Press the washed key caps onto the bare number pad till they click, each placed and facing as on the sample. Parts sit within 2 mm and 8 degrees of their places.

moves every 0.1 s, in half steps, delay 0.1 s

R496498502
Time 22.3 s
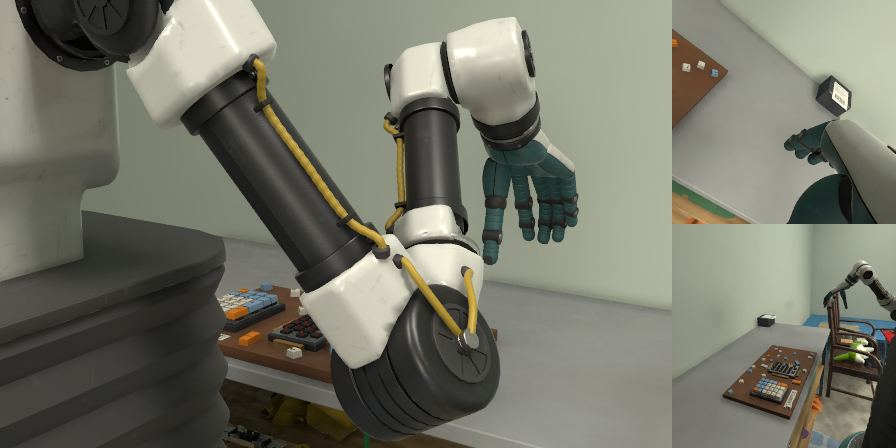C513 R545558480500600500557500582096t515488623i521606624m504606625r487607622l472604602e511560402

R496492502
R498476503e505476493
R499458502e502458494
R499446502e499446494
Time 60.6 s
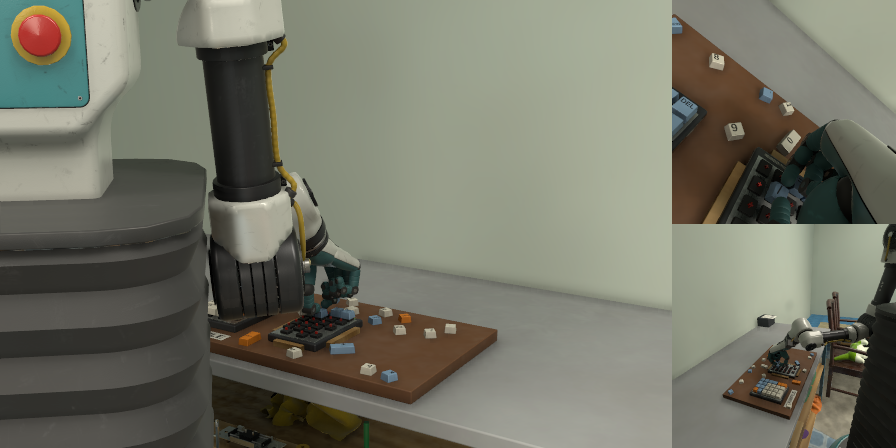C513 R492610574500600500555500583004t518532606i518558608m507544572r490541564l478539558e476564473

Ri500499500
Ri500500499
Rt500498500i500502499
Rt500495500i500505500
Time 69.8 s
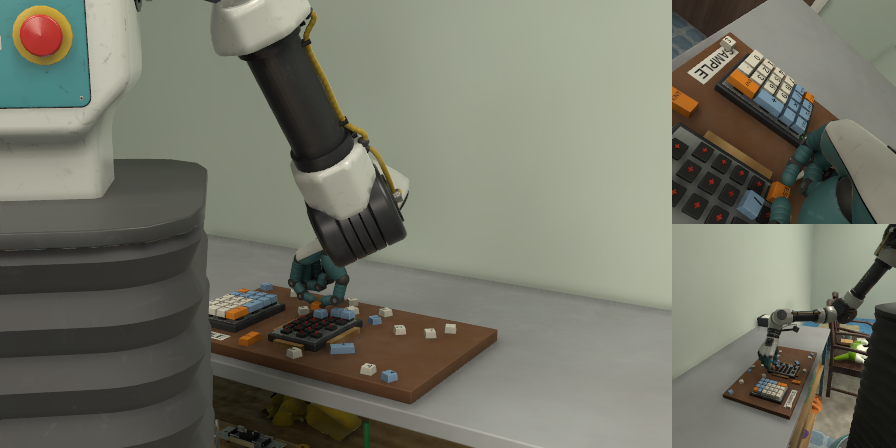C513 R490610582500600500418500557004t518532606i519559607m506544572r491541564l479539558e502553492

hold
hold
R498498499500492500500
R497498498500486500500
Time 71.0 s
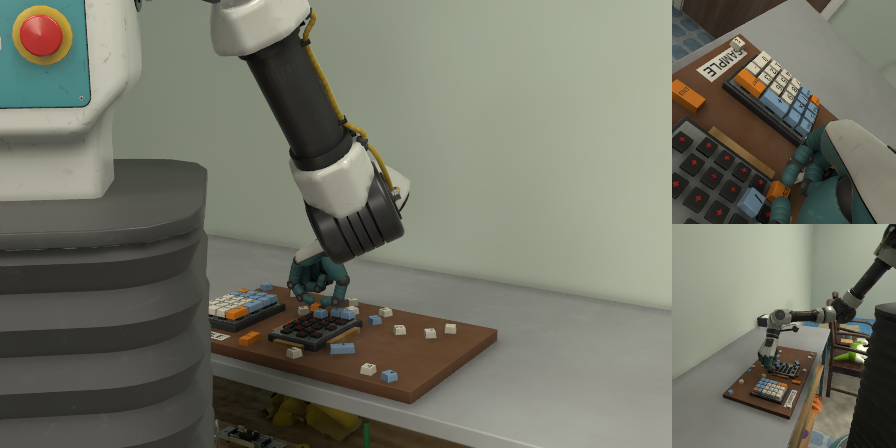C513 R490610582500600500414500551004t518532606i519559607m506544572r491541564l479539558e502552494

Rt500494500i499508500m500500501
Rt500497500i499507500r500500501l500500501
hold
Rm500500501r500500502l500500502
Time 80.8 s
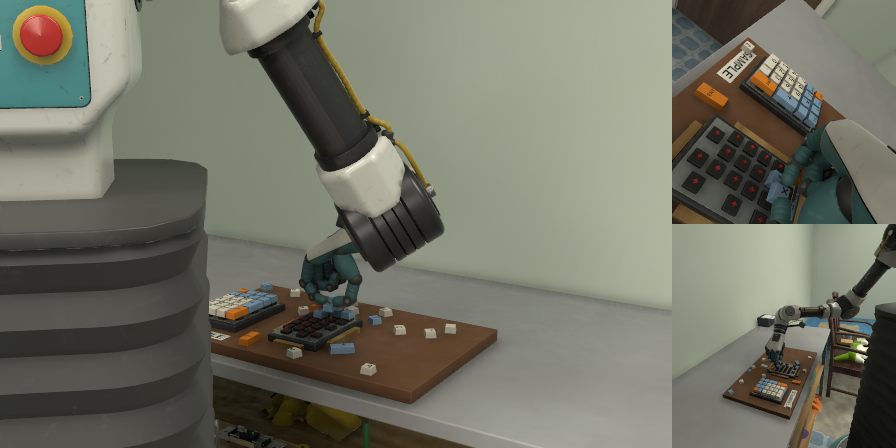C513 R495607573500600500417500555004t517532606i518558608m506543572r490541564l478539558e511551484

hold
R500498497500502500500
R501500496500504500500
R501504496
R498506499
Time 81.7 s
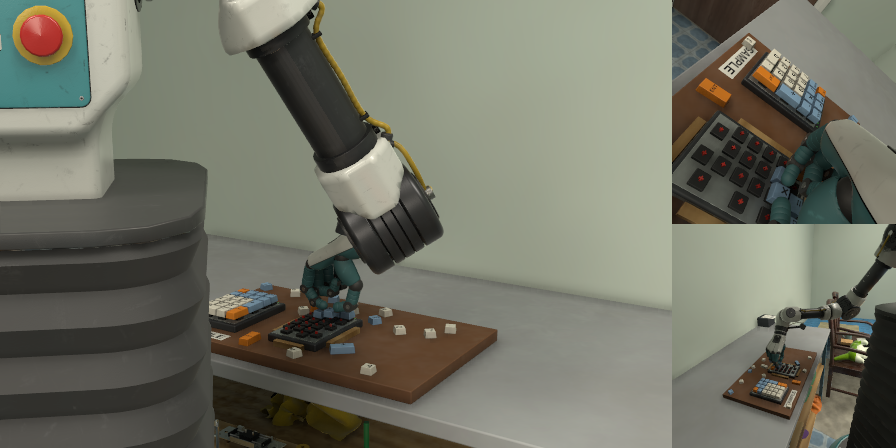C513 R495610573500600500418500557004t517532606i518558608m506543572r490541564l478539558e511551483

hold
hold
hold
hold
Ri500499500
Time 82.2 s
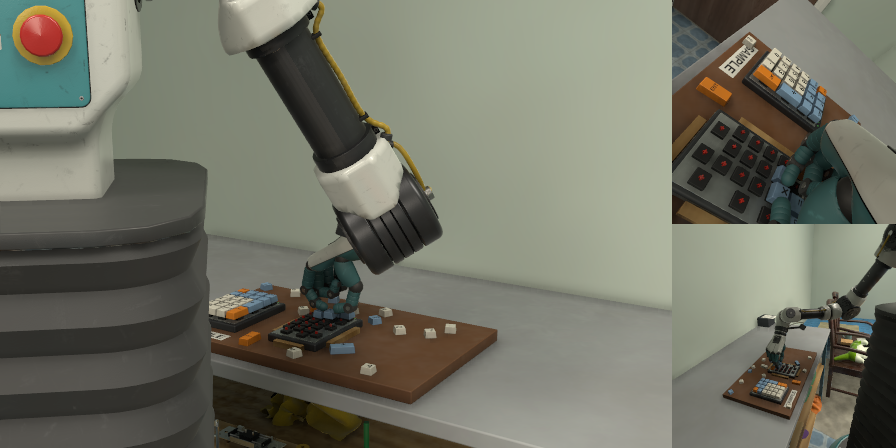C513 R495610573500600500418500557004t517532606i518558608m506543572r490541564l478539558e511551483

Rt500498500i500502500
Rt500495500i500505500
Rt500493500i499510499m500500501
Rt500496500i499510499r500500501l500500501
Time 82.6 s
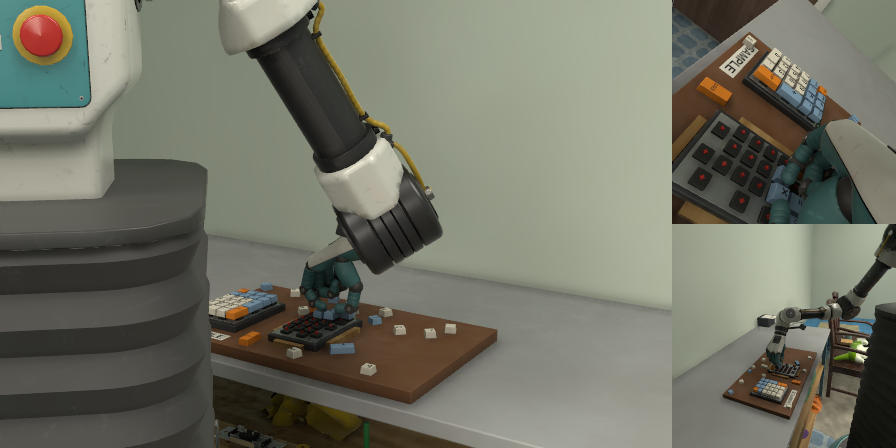C513 R495610573500600500418500557011t517527606i518563608m506543572r490541564l478539558e511551483

Ri499506500m500500502
Ri500501500r500500502
Rl501500501
R498494499
R498492499
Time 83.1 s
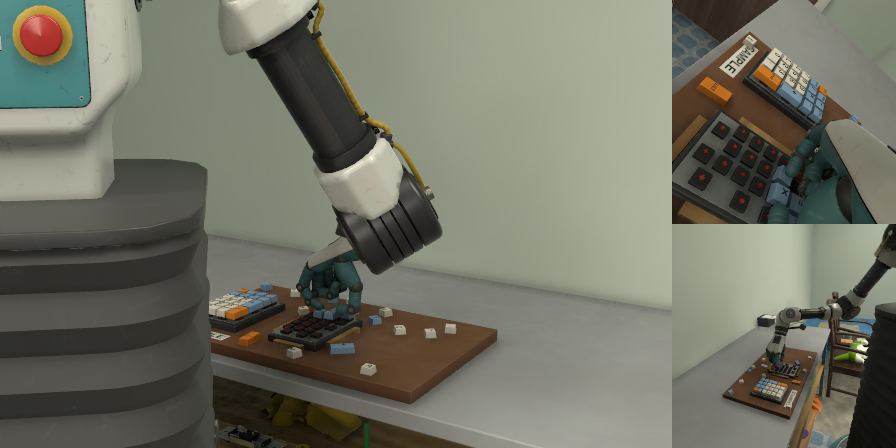C513 R495610573500600500418500557015t517526606i518568607m506543574r490541566l479539559e511551483

R498488499
hold
R498492499
hold
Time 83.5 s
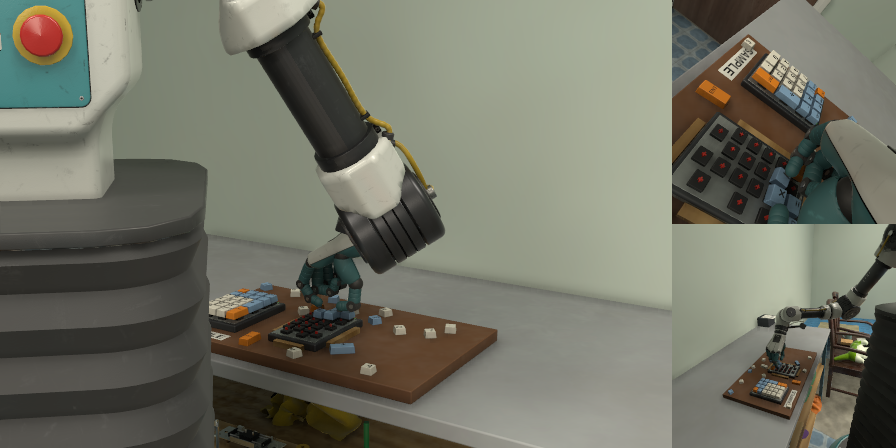C513 R495609573500600500418500557015t517526606i518568607m506543574r490541566l479539559e511551483

hold
hold
R487498508502500504500
R479498517507500507500
R476500517507500507500
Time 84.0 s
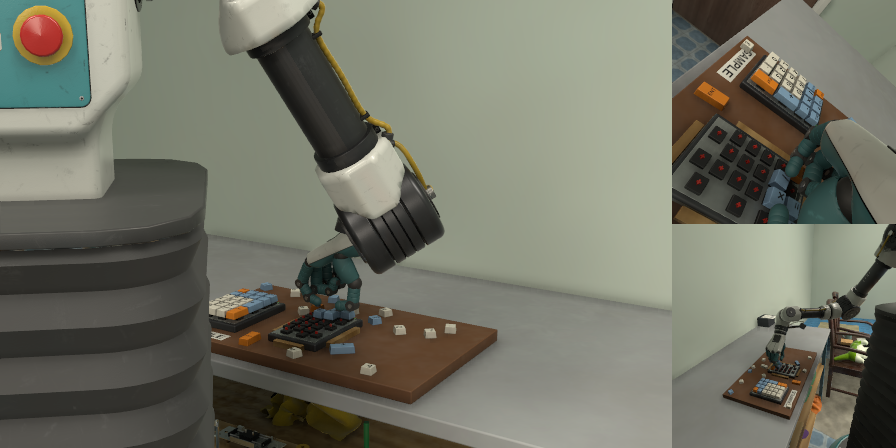C513 R493609574497600502418497557015t517526606i518568607m506543574r490541566l479539559e510551483

R485502511504500505500
R492508504
R497512500
R497514498
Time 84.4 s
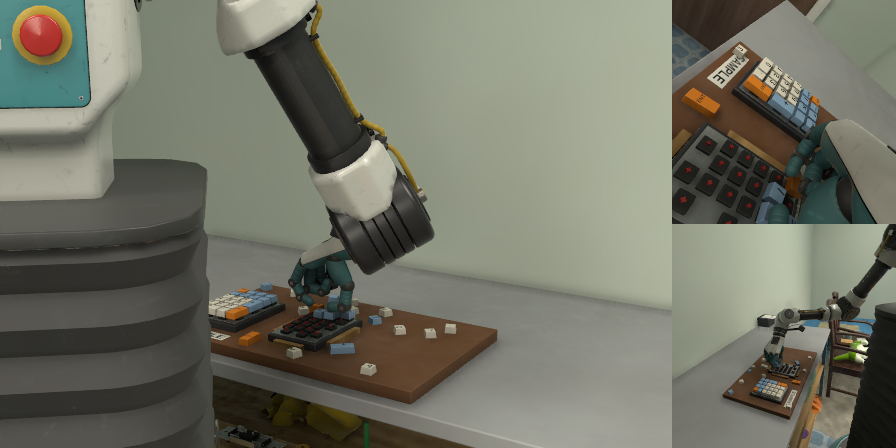C513 R492610576495600504418494556015t517526605i518568607m506543574r490541566l479539559e509552485

R497516498
R497516498t500500502
hold
Rt500499504
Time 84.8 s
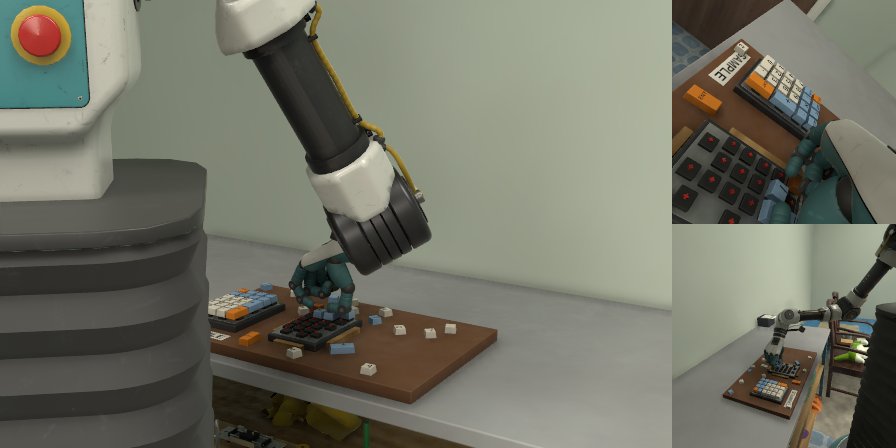C513 R492611576496600504418494556013t517527604i518568607m506543574r490541566l479539559e508552485

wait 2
R496500499t500498504
R497486498t500498505
R503476500t500498504
R510468500500502500500
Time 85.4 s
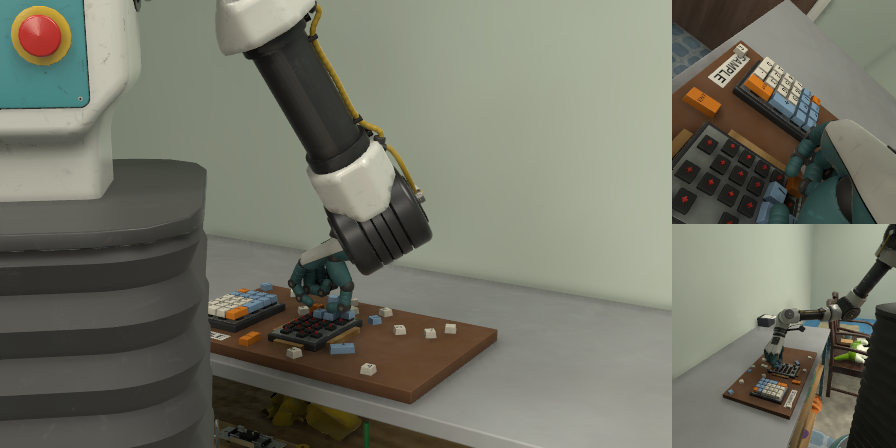C513 R492609576495600503418494556015t517526608i518568607m506543574r490541566l479539559e510552484

R523466502500504497500t500501498
R538468502496506495500
R548470504495506494500
R547474503496506495500
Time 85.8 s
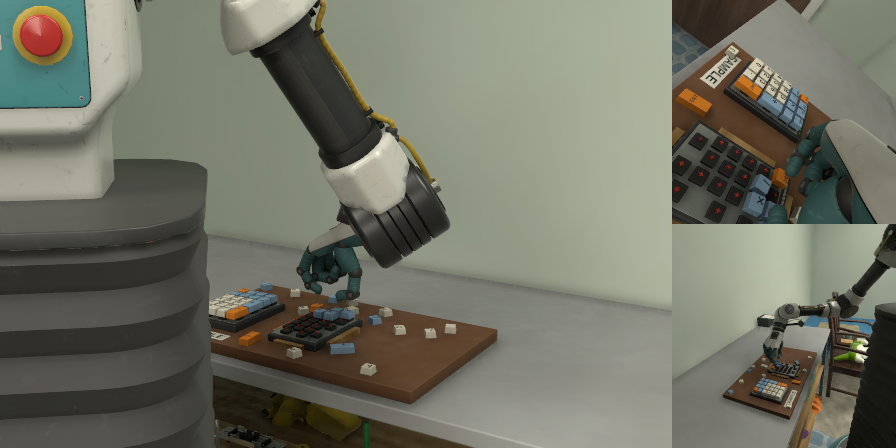C513 R497603576498600502419497559015t517526607i518568607m506543574r490541566l479539559e515548485

R534480504498504496500
R519486501
R507490500498502499500
hold
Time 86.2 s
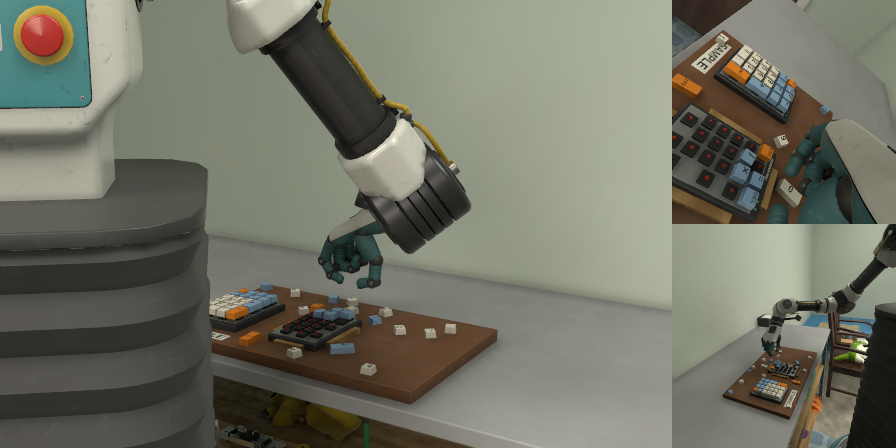C513 R504600577500600500421500561014t517526607i518568607m506543574r490541566l479539559e519545485

hold
hold
B502502499
B509509494
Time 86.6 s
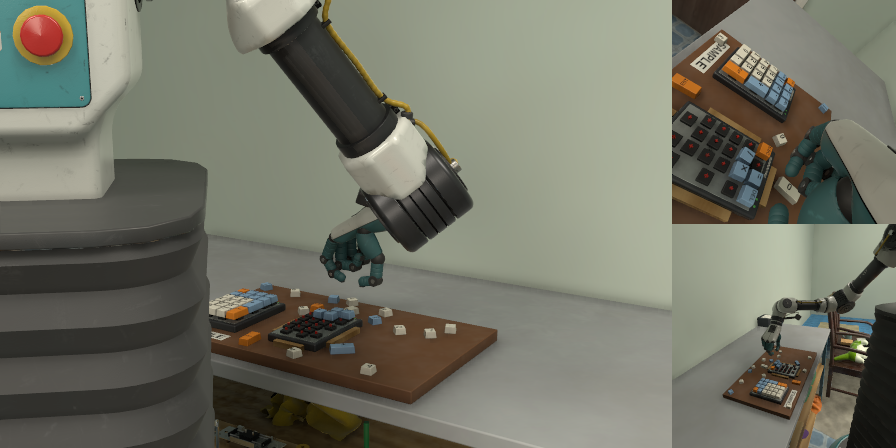C513 R504600577500600500421500561014t517526607i518568607m506543574r490541566l479539559e518545485

B519519486
B528529480
B536537475
B542542471
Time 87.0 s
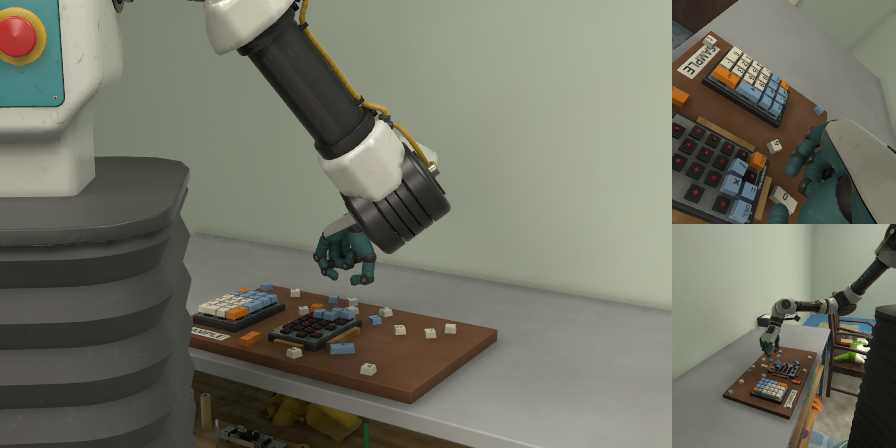C513 R498600582500600500425500566014t517526607i518568607m506543574r490541566l479539559e507546490

B544544469
R503500500 B543543470
B541540471
B536535474
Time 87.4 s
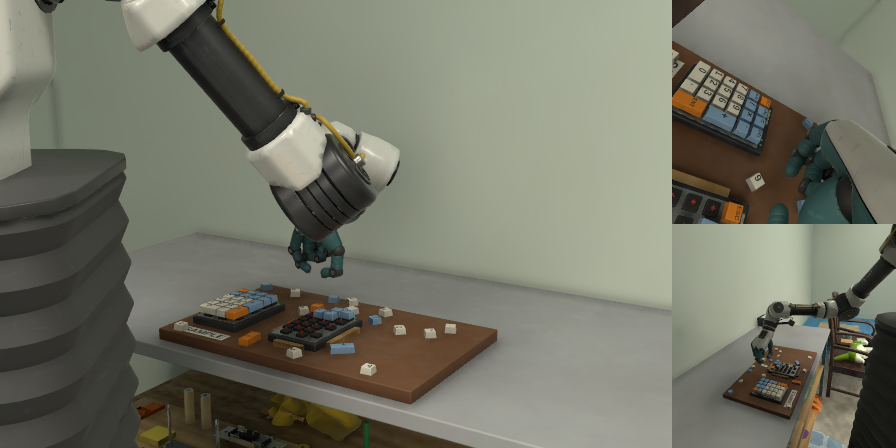C513 R488600591500600500431500572014t517526607i518568607m506543574r490541566l479539559e490545498

B527527480
B518518487
B508508494
hold
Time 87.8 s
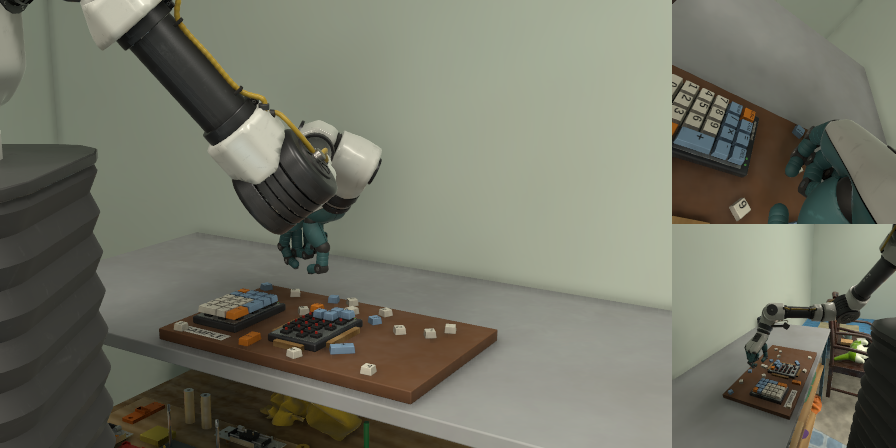C513 R484600596500600499434500575014t517526607i518568607m506543574r490541566l479539559e483545502

hold
hold
hold
hold
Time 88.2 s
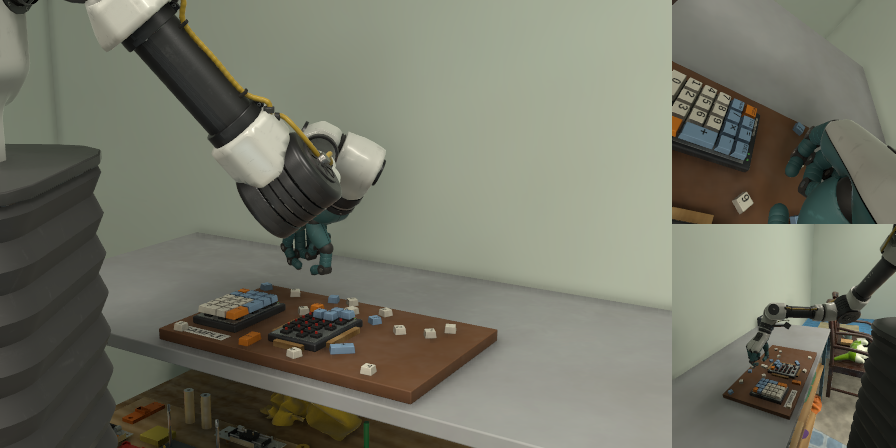C513 R485600595500600500434500575014t517526607i518568607m506543574r490541566l479539559e482546503

hold
hold
hold
hold
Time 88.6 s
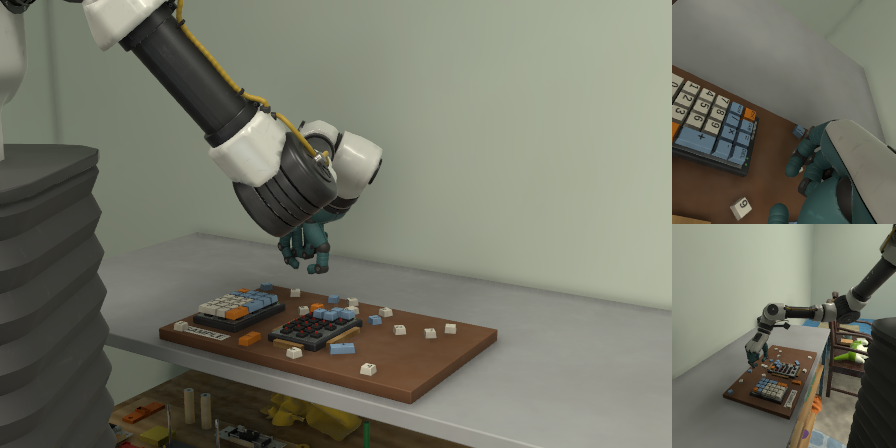C513 R485600596500600500434500575014t517526607i518568607m506543574r490541566l479539559e482546503

hold
R497500505500506500500
R494504513500512500500
R490512532500528500500
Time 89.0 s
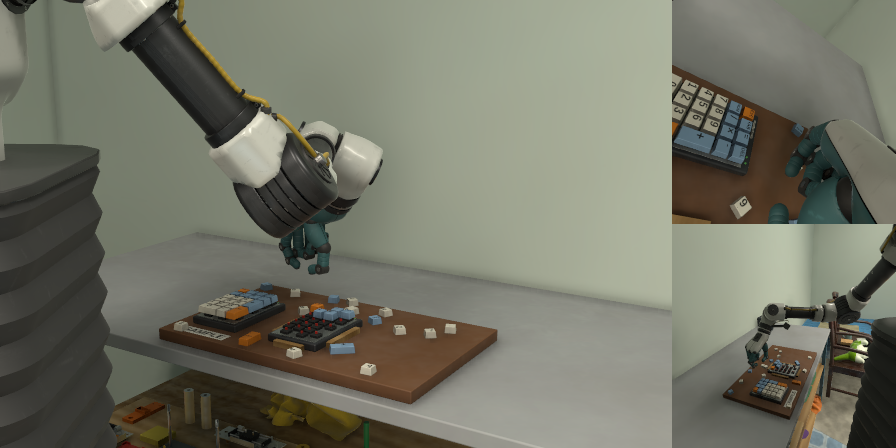C513 R485601596500600500437500577014t517526607i518568607m506543574r490541566l479539559e481546503

R487516550501546498500
R483524563501560498500
R482530568501564498500
R482538568500562500500
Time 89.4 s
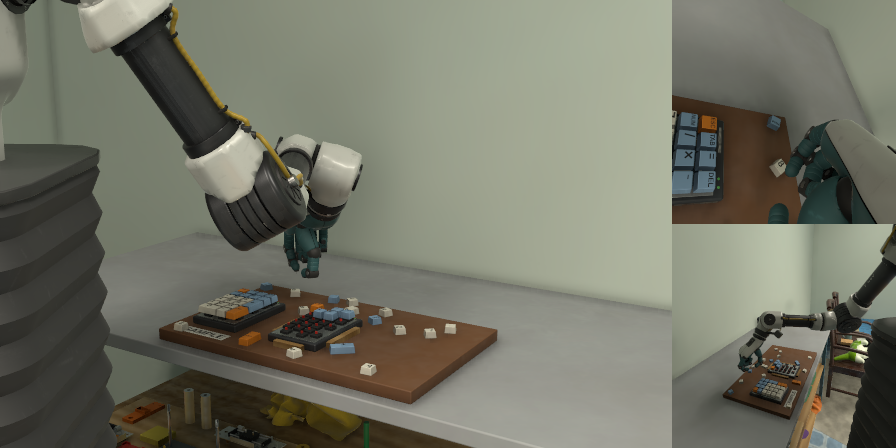C513 R482606608499600500468500595014t517526607i518568607m506543574r490541566l479539559e469553510

R485540560501556498500
R487534542501542498500
R491524523501524498500
R497512508
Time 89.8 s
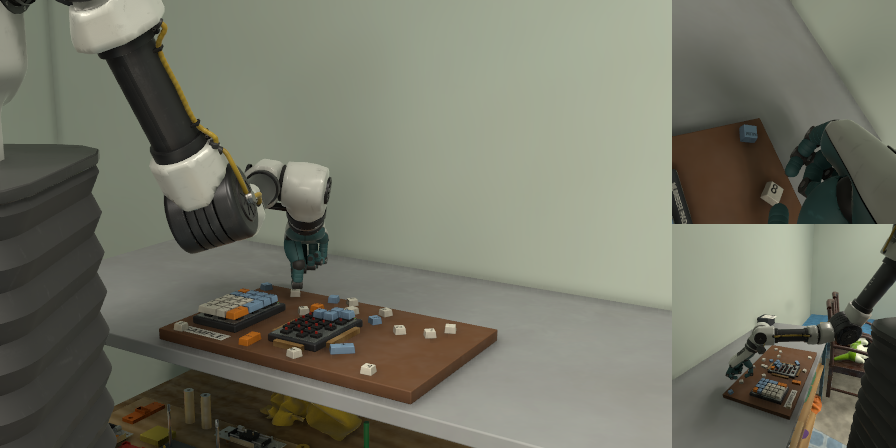C513 R480613617499600500497500600014t517526607i518568607m506543574r490541566l479539559e457556518

hold
hold
hold
hold
hold
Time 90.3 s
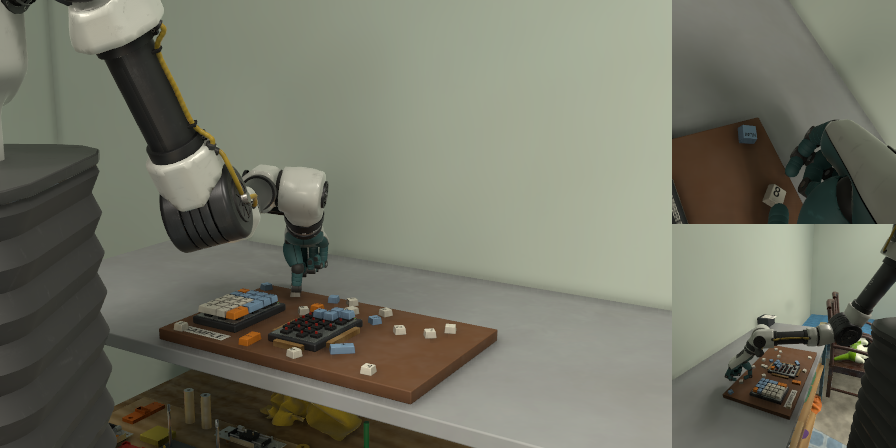C513 R480614617500600500498500600014t517526607i518568607m506543574r490541566l479539559e457556518

R498504499498502499500t500504500i500496501
R500508497
R500506497i500495500
R498500499t500502500i500495500
R498498499t500502500i500495500
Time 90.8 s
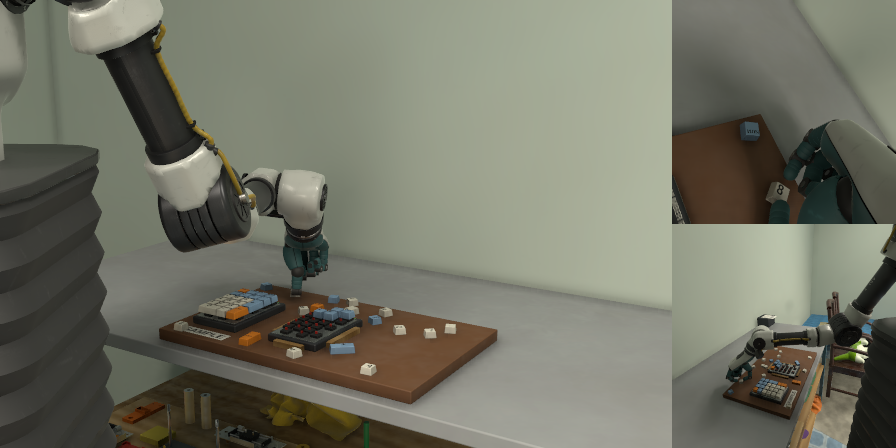C513 R480615617500600499499501600008t517530607i518564608m506543574r490541566l479539559e456556519

Ri500495500
Rt501503500i501494500
Ri501494500
Rt500500499i500499499
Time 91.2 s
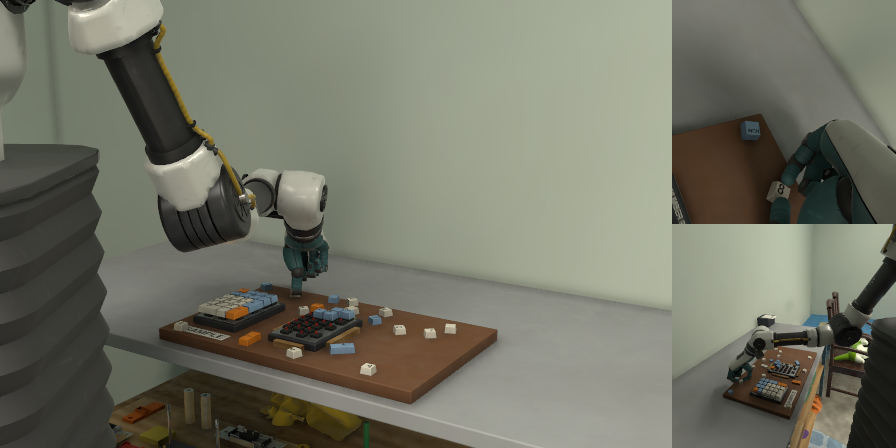C513 R480615617500600499498501600004t517532607i518558609m506543574r490541566l479539559e456556519

Ri500499498r500500499l500500499
Rm500500499r500500498
hold
Rm500500498l500500499
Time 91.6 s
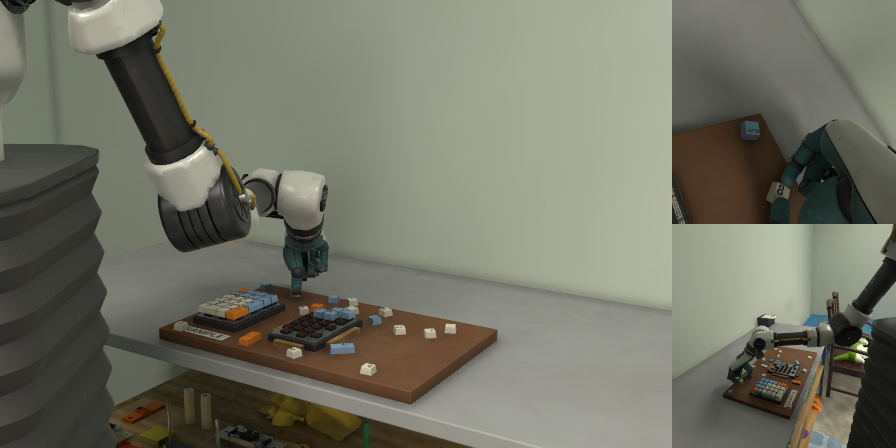C513 R480616617500600499498501600004t517531607i518558608m506543573r490541565l479539558e456556519

Ri500499500
hold
R499490494501502498500
R500478486501506498500
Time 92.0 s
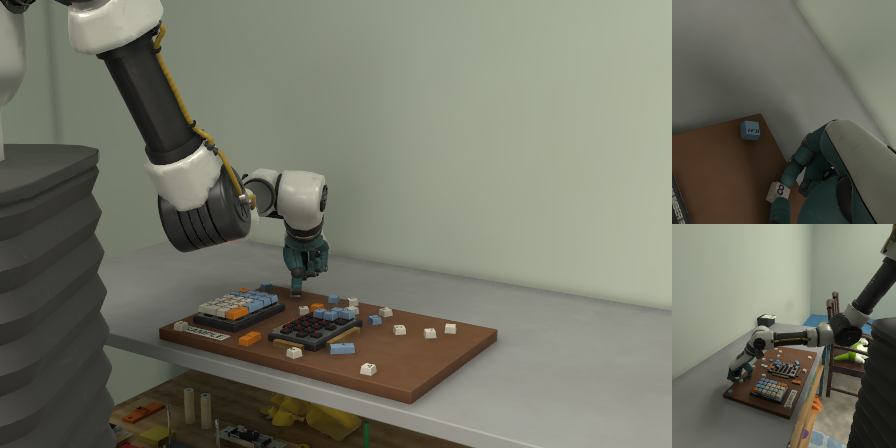C513 R480615617500600500499500600004t517531607i518558608m506543572r490541564l479539558e456556518

R505470465500514500500
R511466435502524501500
R518468408500532500500
R521468390500538500500
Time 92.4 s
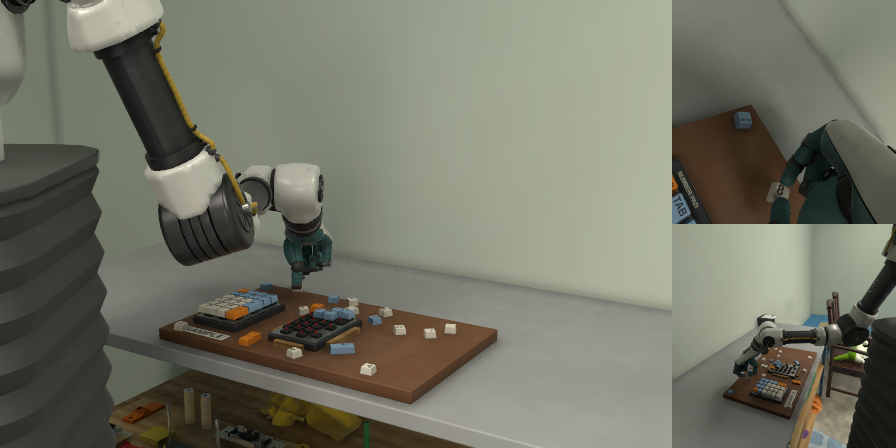C513 R483610606500600500513500599004t517531606i518558608m506543572r490541564l479539558e459558504

R522472384500542500500
R521480383500544500500
R520490387499544502500
R519498396499540502500
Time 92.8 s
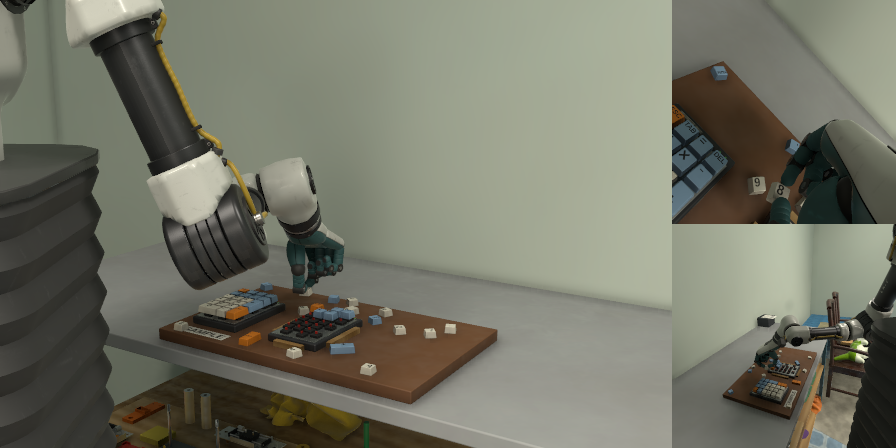C513 R487606583500600501541499591004t517531606i518558608m506543572r490541564l479539558e465556481

R516504418500530500500
R509506448498520499500
R504504476
R500502493
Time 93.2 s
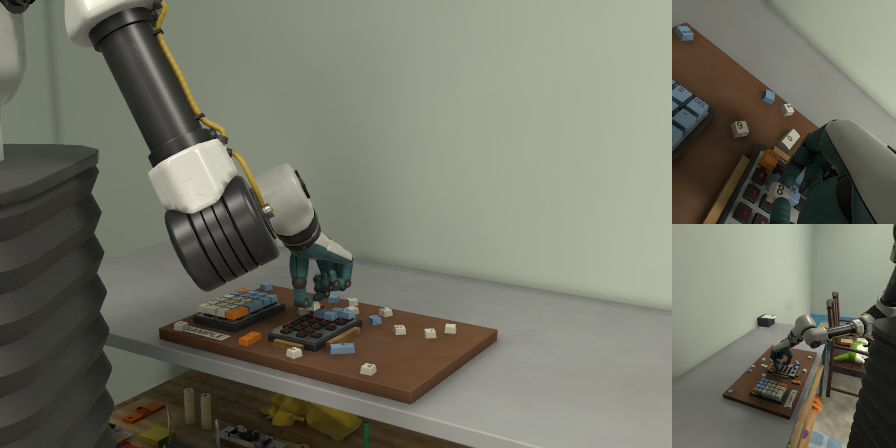C513 R490607571500600500555500584004t517531606i518558608m506543572r490541564l479539558e468552470

hold
hold
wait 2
R499502502500502500500
R498508503500504500500
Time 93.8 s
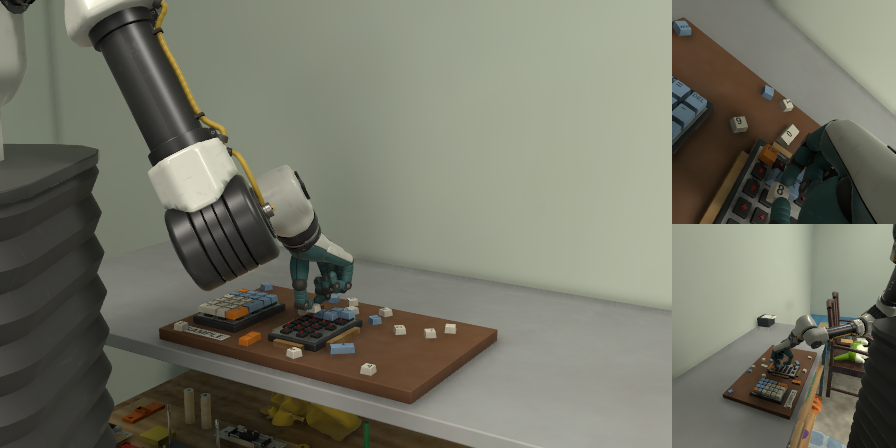C513 R490607571500600500555500584004t517531606i518558608m506543572r490541564l479539558e467552470

R498510503
R496510502
R497506500
R498504499
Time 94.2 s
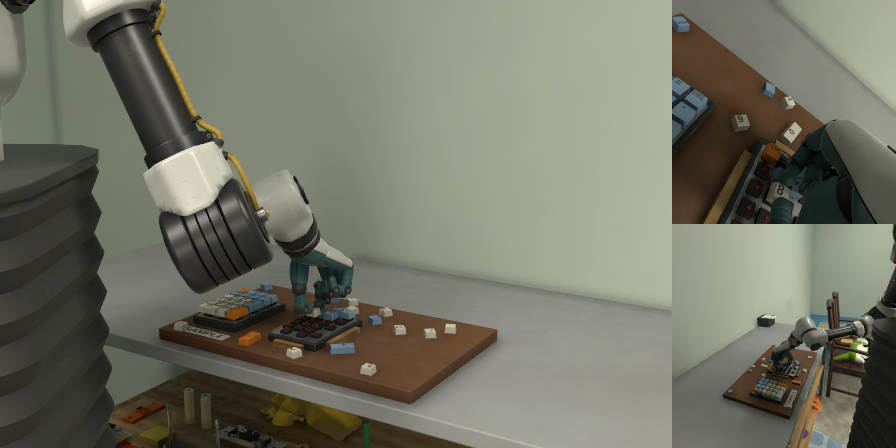C513 R489610571500600500556500583004t517531606i518558608m506543572r490541564l479539558e465553471

hold
hold
R499498502
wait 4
R498500503
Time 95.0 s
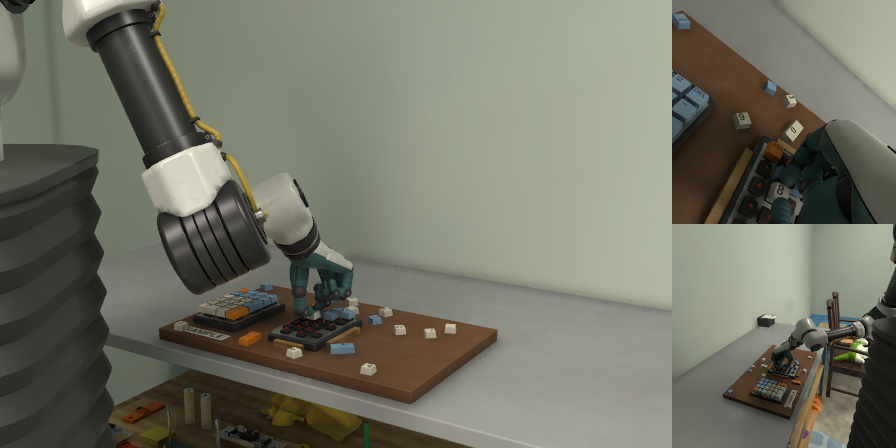C513 R489610571500600500556500583004t517531607i518558608m506543572r490541564l479539558e465553471

hold
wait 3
Ri500499500
Rt500498500i500502500
Rt500495500i500505500
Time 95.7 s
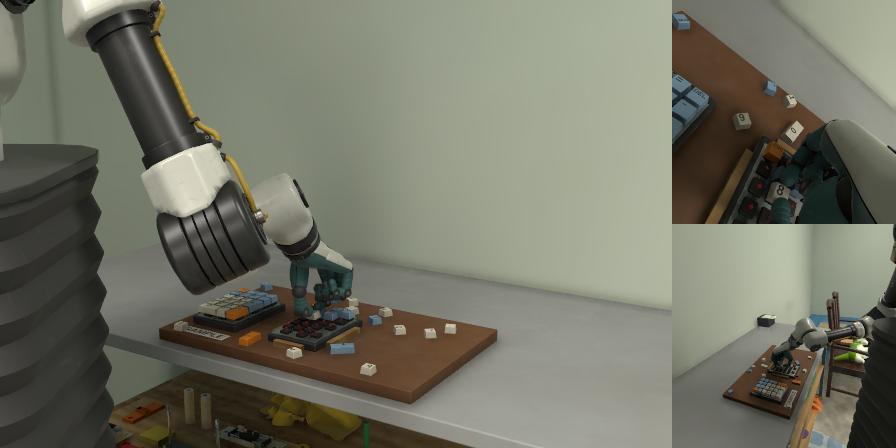C513 R489610571500600500556500583004t517531607i518558608m506543572r490541564l479539558e465553471

Rt500492500i499510500m500500501
R499498502t500497500i499511500r500500501l500500501
Ri498510500m500500502
hold
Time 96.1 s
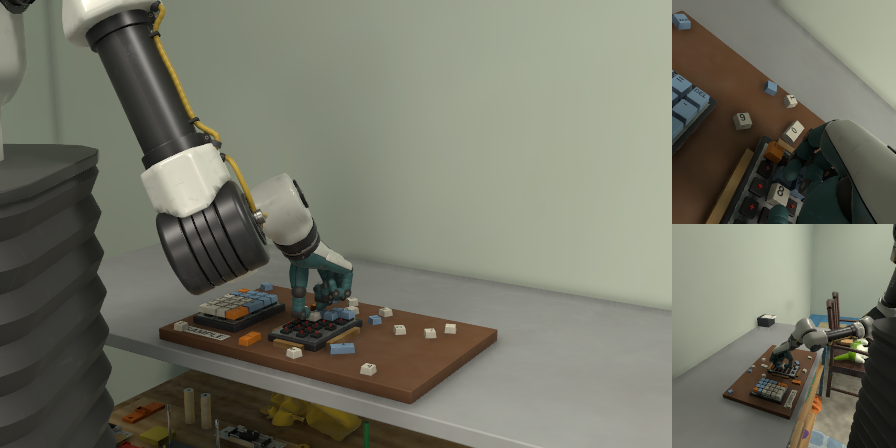C513 R489610571500600500556500583015t517525607i518568607m506543573r490540565l479539558e465553471

R499496502r500500501l500500501
R499494502
R499492502i500499501
R497490500i501497501
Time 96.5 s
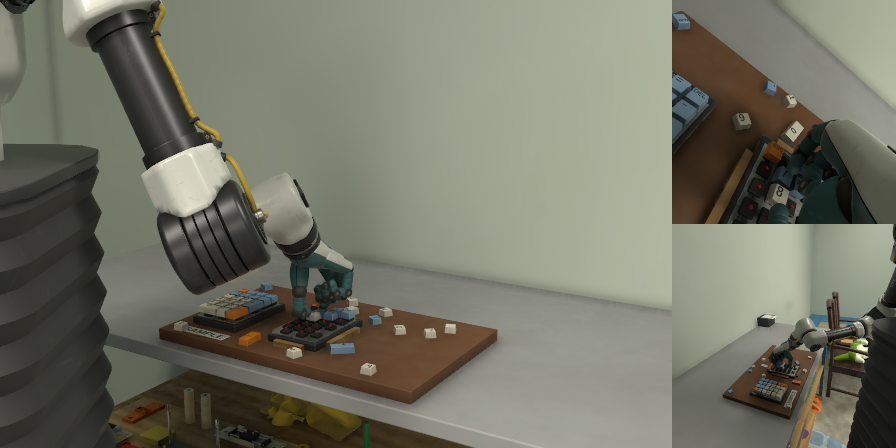C513 R490610571500600500556500583016t517526606i517572607m506543574r490540566l478539559e466553471

R497490500i501496500
Ri500497500
R499496502
hold
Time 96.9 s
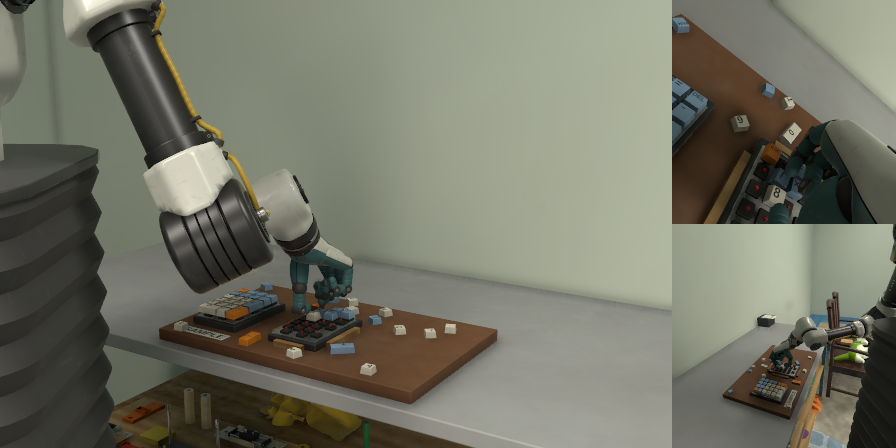C513 R490608571500600500556500583014t517527606i517568608m506543574r490540566l478539559e466553471

hold
R505498511505500496500
R512498521509500494500
R511500520
R505504513505500496500
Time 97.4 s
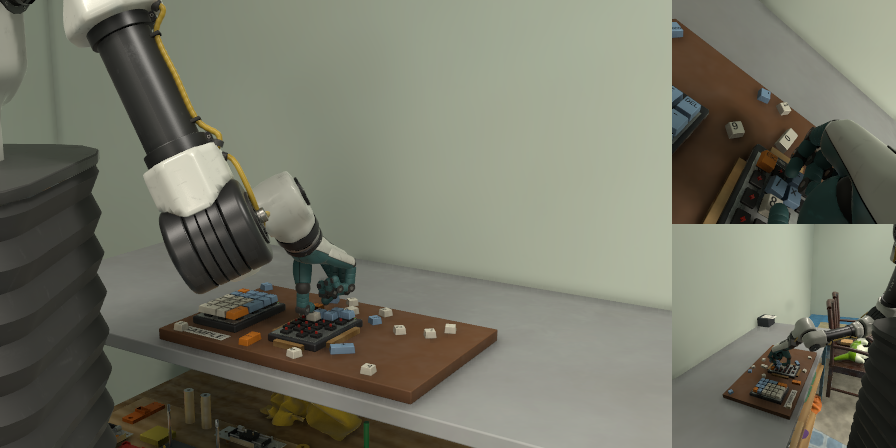C513 R492609574502600504556495583014t517526606i517568608m506543574r490540566l478539559e466553472

R501510506
R499514502
R497516500
R499518502
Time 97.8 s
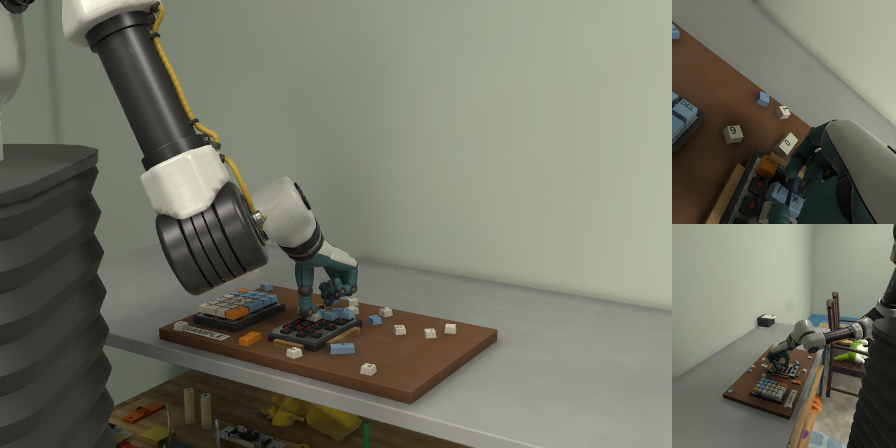C513 R492610575504600505556493583014t517527605i517568608m506543574r490540566l478539559e464554473

R500516500
hold
hold
R500500500
R502488501500502500500
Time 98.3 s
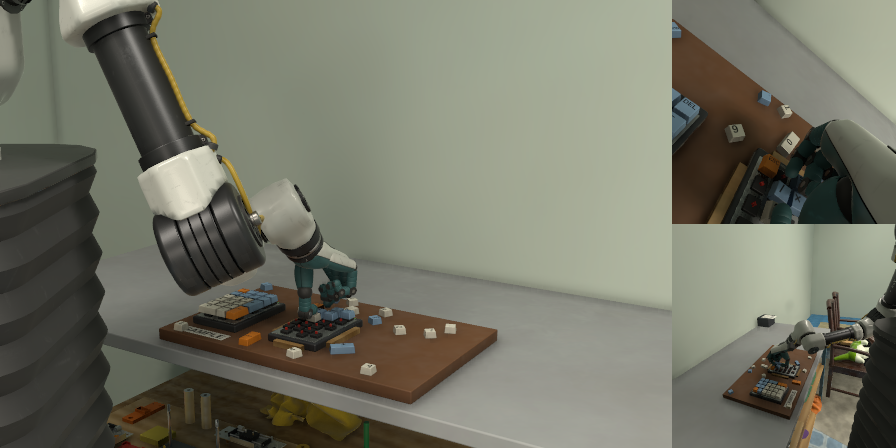C513 R492610575503600505556494583014t516527604i517568608m506543574r490540566l478539559e465554473

R507478505500504500500t501499503
R513474509500508500500
R534478521499516502500
R555486536496526502500t500500499
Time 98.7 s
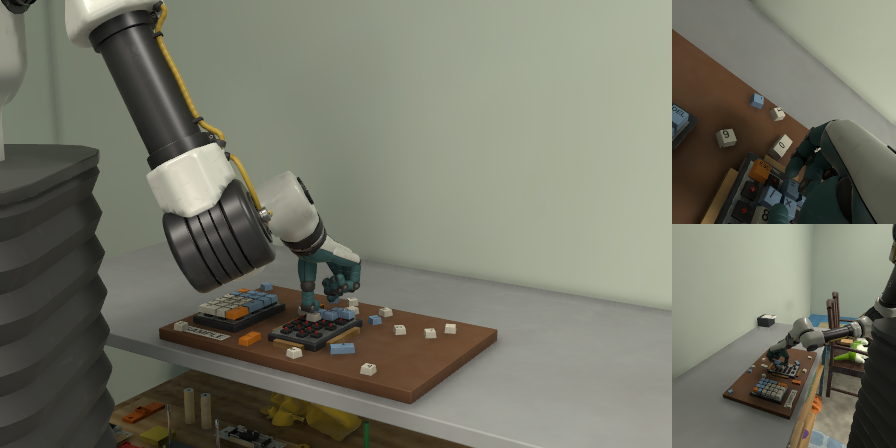C513 R494607576503600505559494580015t518526607i517568608m506543574r490540566l478539559e468553475

R574498547496532502500
R581510552496536502500
R579522548496534502500
R568528542498532503500
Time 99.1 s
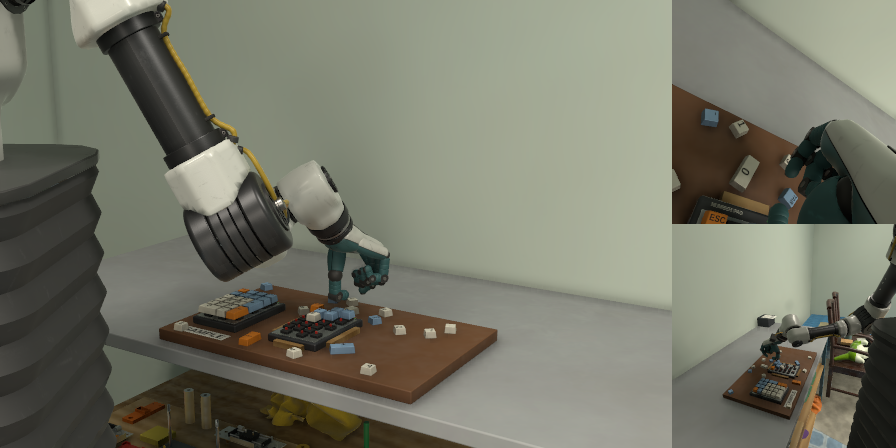C513 R509608584501600502575498566014t518526606i517568608m506543574r490540566l478539559e470554491

R547528530499522502500
R525522517499512502500
R508510506498504499500
hold
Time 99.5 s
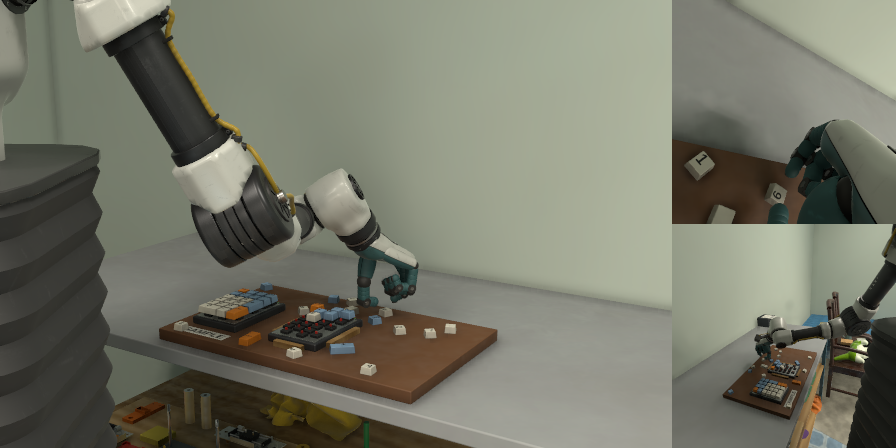C513 R518614590499600500583501555014t518526606i517568608m506543574r490541566l478539559e469554501

R498498499
hold
hold
R500504497t500505500i501495500
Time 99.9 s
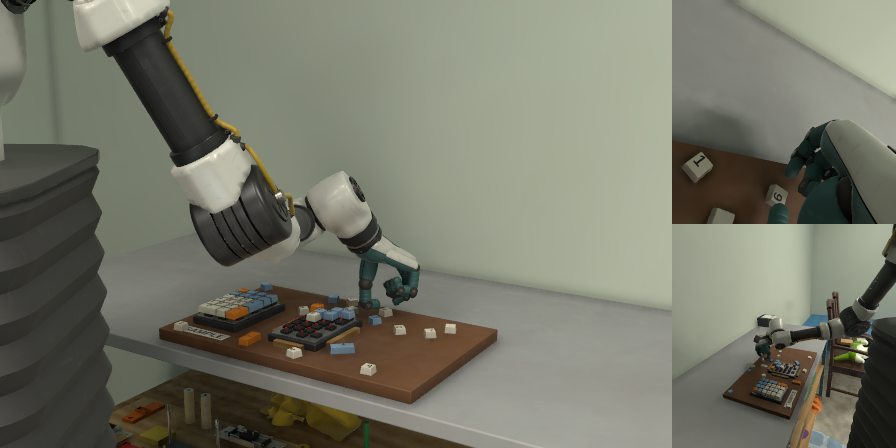C513 R518614590500600500584500555014t518526606i517568608m506543574r490541566l478539559e469554501

R499510494500502500500
Ri501495500
Rt500502500i500495500
Ri500495500
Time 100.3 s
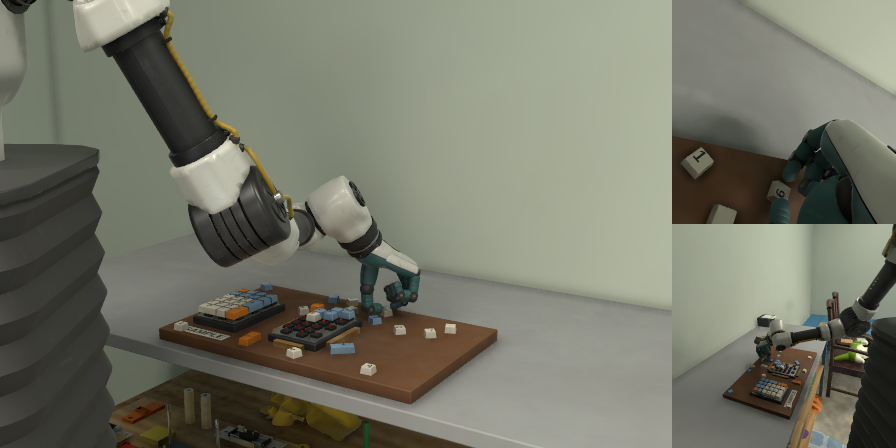C513 R518616589500600500584500554007t518531606i518562608m506543574r490541566l478539559e469555501

R497498500t500502500i501495500
Rt500503500i501495500
Ri500497500
R498498499t500500499i500499499r500500499
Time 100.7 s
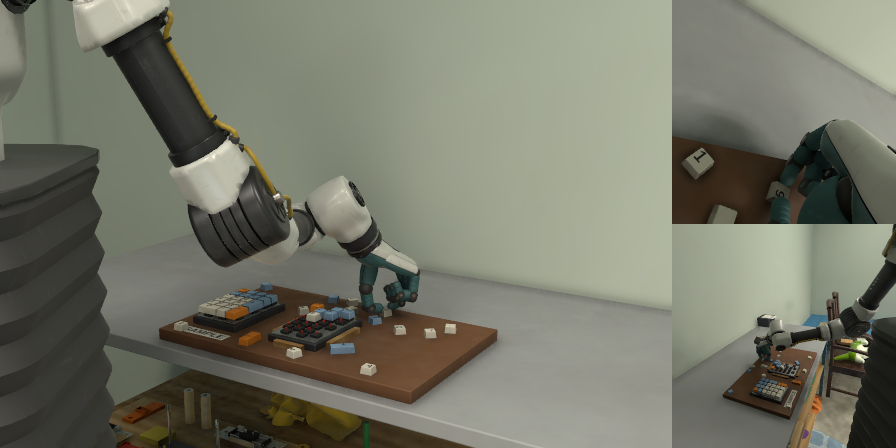C513 R518615589500600500584500554004t517532607i519558609m506543574r490541566l478539559e469555501

Rm500500499l501500499
hold
Rr500500499
hold
hold
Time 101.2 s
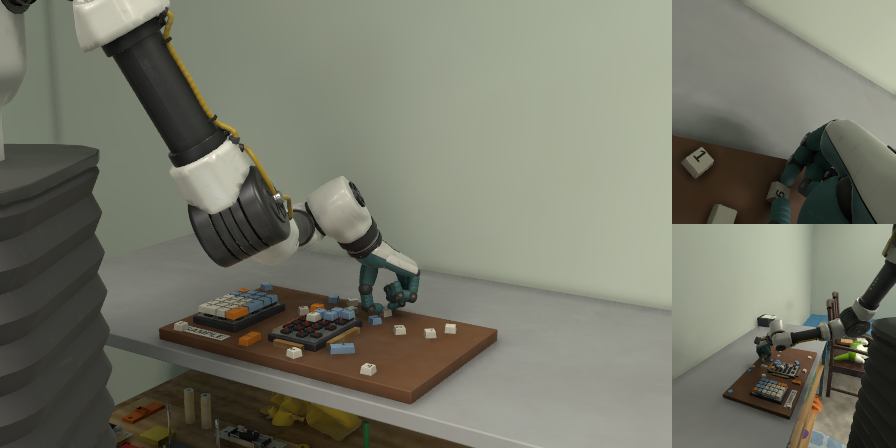C513 R518616589500600500584500554004t518531606i519558608m506543573r491540565l479539558e469555501

hold
hold
R498496499
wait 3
R493482495500504500500
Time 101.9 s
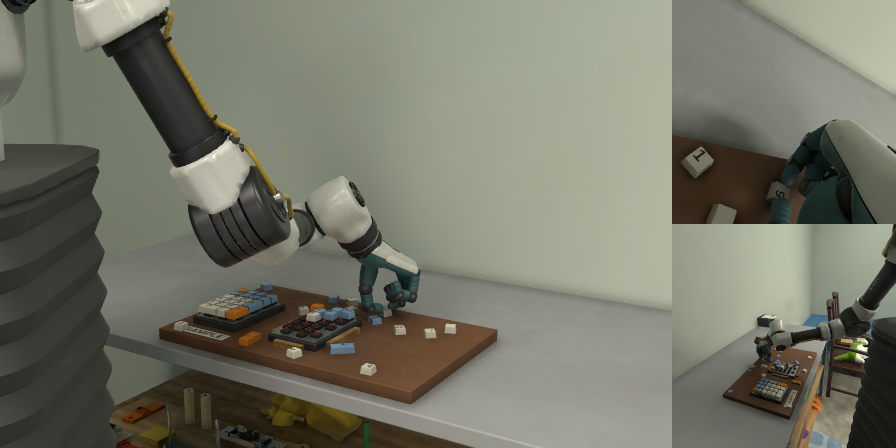C513 R518616589500600500584500554004t518531606i519558608m506543573r491540565l479539558e469555501

R488468489500512500500
R473458476500530500500
R459460464500546500500
R449466455500558500500
